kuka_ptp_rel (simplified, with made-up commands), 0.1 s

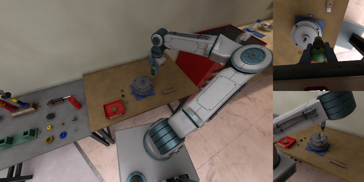R joints 72 59 94 115 -60 80 -73, 481 -95 284, 1 -1 -100, -92 -40 0, 31. Torso joints 597. Base. Head -12 55. Camera -6 135 797, 55 -12 -82, -22 -98 0

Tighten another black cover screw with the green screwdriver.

PTP_REL {A1 -0.15, A2 -0.94, A3 -1.25, A4 -0.23, A5 0.58, A6 -1.11, A7 6.03}
GRIP(21.6)
